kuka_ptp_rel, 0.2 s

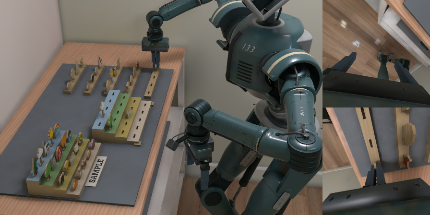R joints 71 108 -92 106 90 -69 -67, 252 -562 52, -1 1 -100, 90 -43 -1, 4. L joints 79 69 -79 124 -93 93 -126, 369 282 130, 0 0 -100, 0 -100 0, 110. Torso joints 370. Base. Camera 799 1442 1129, -23 -82 -53, -96 29 -2

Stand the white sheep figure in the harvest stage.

R: PTP_REL {A1 0.43, A2 -0.19, A3 3.17, A4 2.00, A5 0.20, A6 -3.47, A7 2.34}
R: GRIP(0.0)
L: PTP_REL {A1 0.01, A2 -0.14, A3 -0.02, A4 -0.13, A5 -0.01, A6 0.05, A7 0.02}
